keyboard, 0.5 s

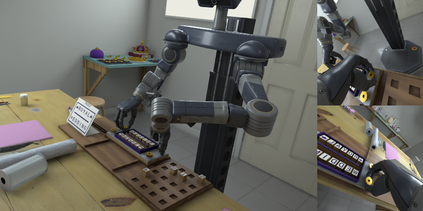R -97 478 1098, -5 100 -4, -81 -7 -59, 22, tips 13 29 125, 24 65 125, 6 66 125, -10 41 58, -22 40 52. L 64 479 913, 1 100 6, -8 6 -99, 22, tips 17 -29 124, 24 -66 125, 6 -67 125, -9 -41 58, -21 -40 52. Base. Camera 530, 3 32 95, 99 -10 0

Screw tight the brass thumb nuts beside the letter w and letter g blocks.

R> f1 w2 i1 q49 z5 thumb 0 -3 0 index 0 1 0 middle 0 2 0 ring 0 -3 3 little 0 -1 4 L> d2 f1 w1 q49 z2 index 0 1 0
